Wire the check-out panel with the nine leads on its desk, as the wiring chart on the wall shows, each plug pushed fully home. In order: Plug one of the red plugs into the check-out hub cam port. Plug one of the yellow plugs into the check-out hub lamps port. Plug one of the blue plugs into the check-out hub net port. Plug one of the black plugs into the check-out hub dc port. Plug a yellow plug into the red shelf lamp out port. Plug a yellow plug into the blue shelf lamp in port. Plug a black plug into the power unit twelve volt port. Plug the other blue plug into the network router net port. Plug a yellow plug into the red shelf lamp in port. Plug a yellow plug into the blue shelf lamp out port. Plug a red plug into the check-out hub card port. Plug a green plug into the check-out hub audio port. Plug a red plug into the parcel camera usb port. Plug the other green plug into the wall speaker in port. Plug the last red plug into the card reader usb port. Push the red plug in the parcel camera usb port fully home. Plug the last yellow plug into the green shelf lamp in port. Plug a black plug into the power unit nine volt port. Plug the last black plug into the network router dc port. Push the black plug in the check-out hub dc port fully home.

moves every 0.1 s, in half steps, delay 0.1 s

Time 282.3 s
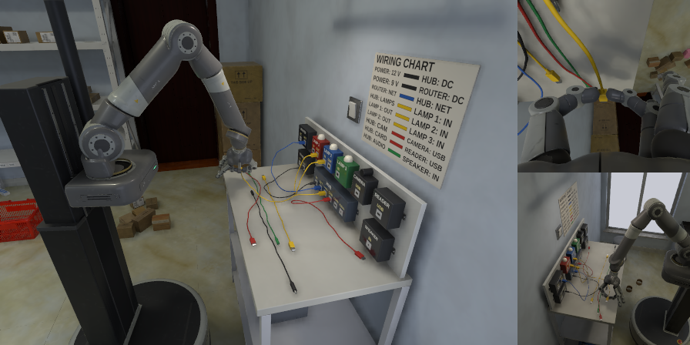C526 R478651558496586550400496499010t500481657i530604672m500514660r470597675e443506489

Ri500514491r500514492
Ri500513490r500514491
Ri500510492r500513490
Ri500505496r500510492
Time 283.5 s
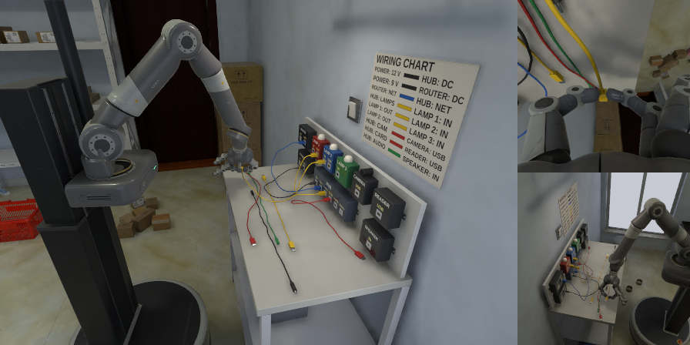C526 R479650557499586550400496504010t500481657i530622659m500514660r470626655e442506488

R545478492498530500500
R550472494500534500500
R553470490500536500500
R553472490500536500500
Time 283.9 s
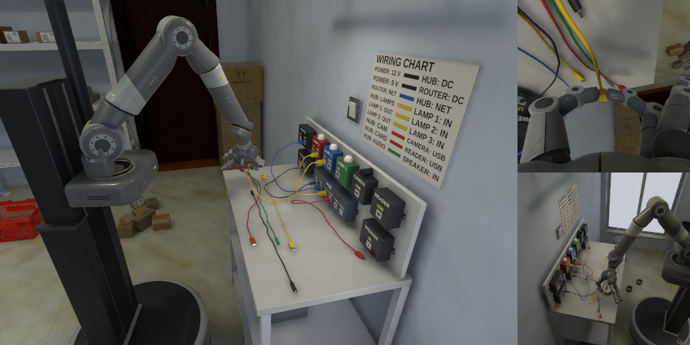C526 R489645556509587549403496526010t500481657i530622659m500514660r470626655e439503488

R553472491500536500500
R551472490498536500500
R551470490498536500500
R551470492500536500500
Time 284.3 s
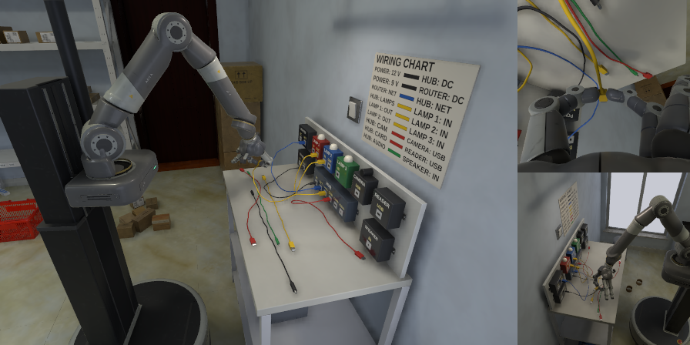C526 R501639553522587544414495551010t500481657i530622659m500514660r470626655e434501491

R553472491498536500500
R553472491498536498500
R551474492498536498500
R551474490498536500500
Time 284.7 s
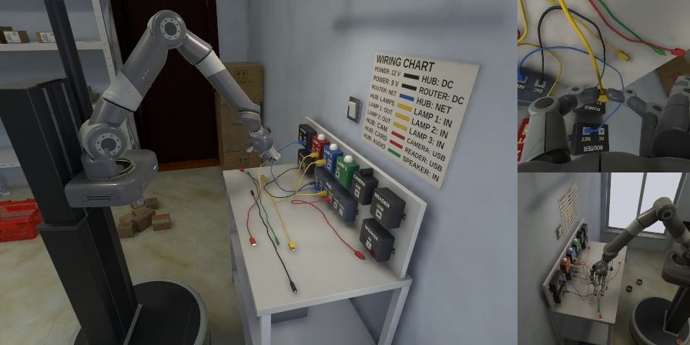C526 R512633551531587538429495570010t500481657i530622659m500514660r470626655e429500499

R553472491500536500500
R553472491500536500500
R553472491498536500500
R551472492498536500500
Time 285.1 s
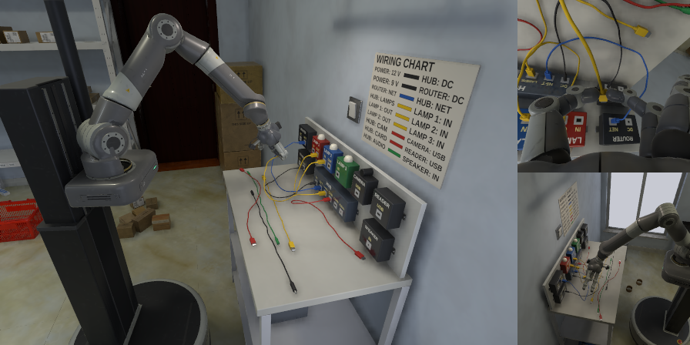C526 R523628549540588528451494587010t500481657i530622659m500514660r470626655e423503510

R551474492498534498500
R553478491500532498500
R554492499500522500500
R553506506500512500500
